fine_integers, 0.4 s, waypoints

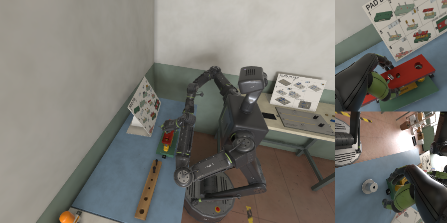R 340 -174 959, 42 6 -91, -43 89 -13, 46, tips 15 16 124, 24 77 125, 7 78 125, -10 40 66, -22 39 59. L 426 31 991, -1 -22 -97, -100 5 0, 50, tips 15 -15 124, 24 -80 125, 6 -80 125, -10 -42 56, -22 -42 51. Base. Camera 363 718 1758, 10 -75 -66, -98 -18 6
34014,-17373,95934,-6344,26318,-522,4609,1471,1633,12414,2415,7729,12535,675,7754,12478,-966,4010,6590,-2167,3941,5943,42612,3051,99122,20426,-21581,2345,5003,1459,-1528,12439,2357,-8027,12544,589,-8035,12512,-1002,-4195,5632,-2179,-4213,5088,0,0,0

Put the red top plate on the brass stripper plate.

33983,-17376,95978,-6342,26310,-523,4609,1476,1642,12415,2413,7734,12533,672,7759,12474,-971,4020,6533,-2125,3946,5870,42863,3065,98871,20319,-21435,2467,3556,1708,-4576,11709,2252,-6432,12321,549,-6432,12108,-1014,-4213,5624,-2110,-4140,5145,1,-5,-1
